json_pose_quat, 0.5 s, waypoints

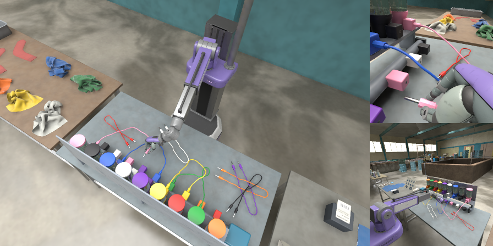R 824 42 97, 54 0 -84, 1 -100 1, 0, tips 16 38 122, 17 61 122, 7 33 70, -8 28 64, -17 31 56. Base. Camera 1230 507 1309, -50 -26 -83, -54 84 6
{"arm": {"position": [0.824, 0.042, 0.097], "rotation": [0.003, 0.959, 0.008, 0.283], "gripper": 0.000, "thumb": [0.016, 0.038, 0.122], "index": [0.017, 0.061, 0.122], "middle": [0.007, 0.033, 0.070], "ring": [-0.008, 0.028, 0.064], "little": [-0.017, 0.031, 0.056]}, "base": [0.000, 0.000, 0.000]}

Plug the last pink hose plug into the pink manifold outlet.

{"arm": {"position": [0.840, -0.005, 0.060], "rotation": [0.002, 0.959, 0.008, 0.282], "thumb": [0.020, 0.060, 0.112], "index": [0.019, 0.042, 0.116], "middle": [0.007, 0.032, 0.069], "ring": [-0.008, 0.029, 0.063]}}
